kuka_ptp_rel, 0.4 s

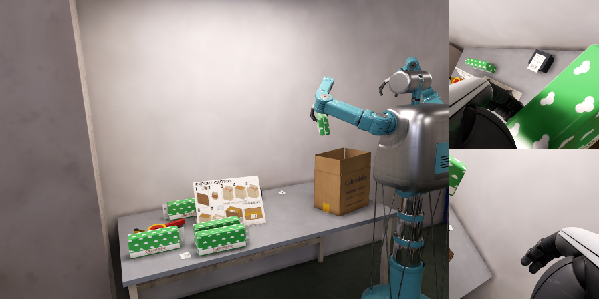R joints 103 45 -36 104 85 -115 34, 400 -243 1497, 8 3 -100, 94 34 9, 78, tips 15 0 124, 21 93 125, 4 93 125. L joints 113 33 -83 79 87 -115 99, 495 217 1372, -20 -28 -94, -53 -78 34, 54, tips 15 -13 124, 22 -82 125, 4 -82 125. Torso joints 479. Base. Camera -1097 1491 1607, 92 -34 -21, -36 -93 -5

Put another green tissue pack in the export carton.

R: PTP_REL {A1 0.06, A2 -0.01, A3 0.01, A4 -0.01, A5 0.03, A6 -0.04, A7 0.02}
L: PTP_REL {A1 1.83, A2 -0.14, A3 -3.35, A4 -0.17, A5 2.90, A6 2.13, A7 -5.34}
L: GRIP(38.8)
